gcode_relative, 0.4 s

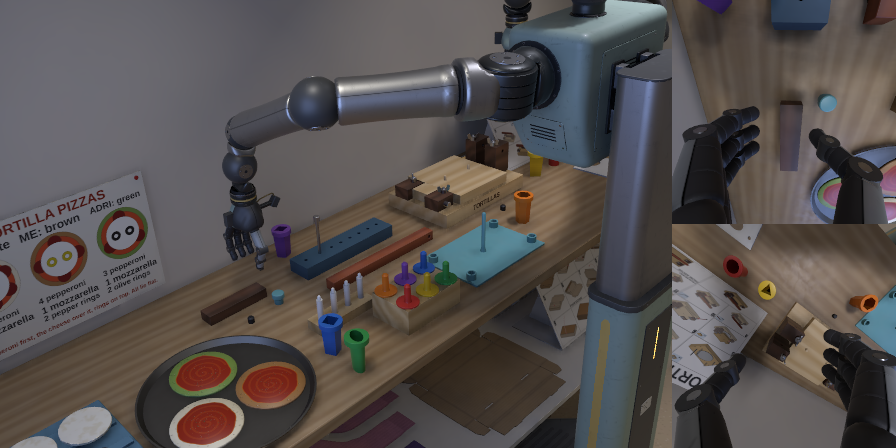R 473 -352 320, 0 0 -100, -64 77 0, 90, tips 0 -54 145, 23 53 146, 0 53 146, -23 53 147. L 555 538 104, 3 1 -100, -100 6 -3, 57, tips 0 39 145, 23 -36 147, 0 -36 147, -23 -36 147. Base. Camera -710 1301 949, 69 -56 -47, -66 -75 -8

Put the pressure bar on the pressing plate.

T1 G91 G1 X0.0 Y0.4 Z0.1 A-0.1 B0.0 C0.0 S90.1
T2 G91 G1 X-7.9 Y59.5 Z-40.2 A-0.8 B0.6 C3.6 S56.4
